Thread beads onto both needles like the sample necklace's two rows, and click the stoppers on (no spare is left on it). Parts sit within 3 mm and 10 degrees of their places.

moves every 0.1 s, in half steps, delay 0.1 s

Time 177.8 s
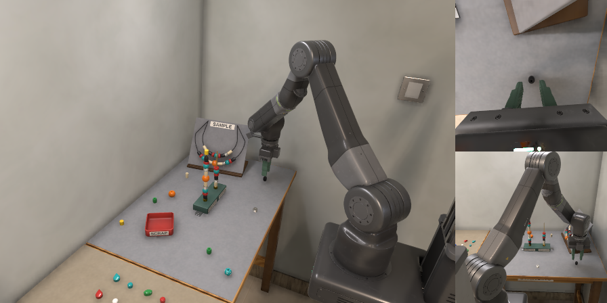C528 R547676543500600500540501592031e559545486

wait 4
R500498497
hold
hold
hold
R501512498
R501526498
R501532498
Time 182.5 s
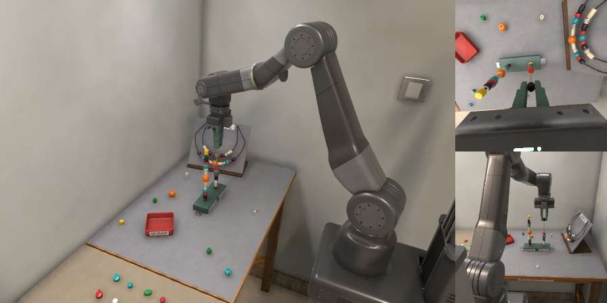C528 R495633515500600500540500591014e549530454

hold
hold
R501502498
R500508497
R500512497
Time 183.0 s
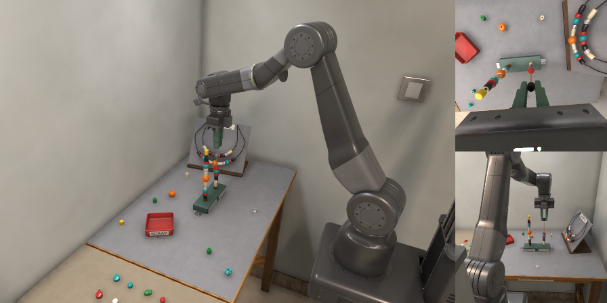C528 R495634515500600499540501591014e549530454

R501514498
R501516498
R501522498
R501538498
R501552498
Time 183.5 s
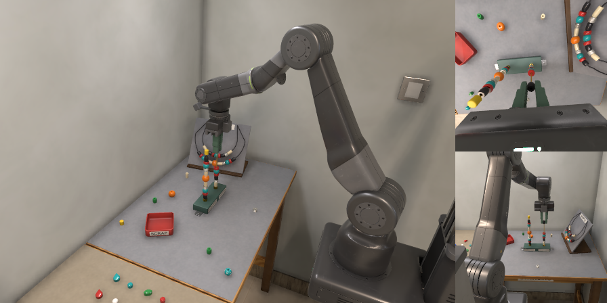C528 R495639515500600500540500591014e547532455

R501552498502500501500
R502546497
R502534497
R501524498
R501514498
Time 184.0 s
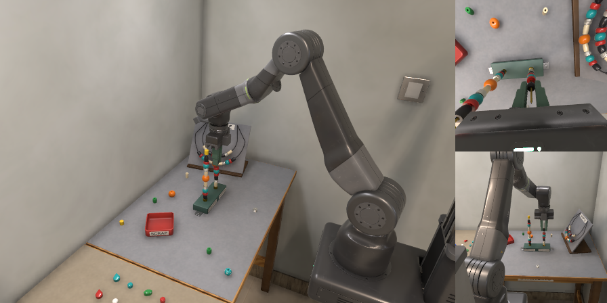C528 R495651515500600500540500591014e543536459

R501508498
hold
hold
hold
R501498498500500500517
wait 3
